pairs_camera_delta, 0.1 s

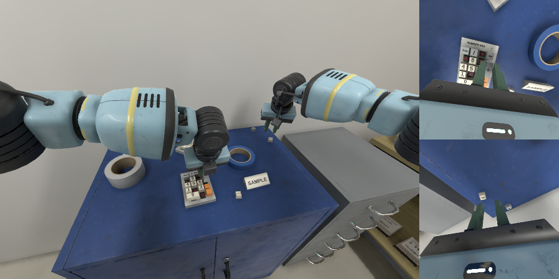R 253 -43 646, 5 56 82, -98 -14 15, 25. L -16 100 482, -8 58 81, 97 -16 21, 17. Base. Camera 437, 0 -79 -62

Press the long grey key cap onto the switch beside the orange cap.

R: position x=+20 y=+8 z=+27 rotation rx=-0.3 ry=+2.0 rz=+1.0 | L: position x=+0 y=+0 z=+0 rotation rx=+0.3 ry=+0.0 rz=-0.1 grip=-2 | base forward=+0 left=+0 turn_left=+0.0
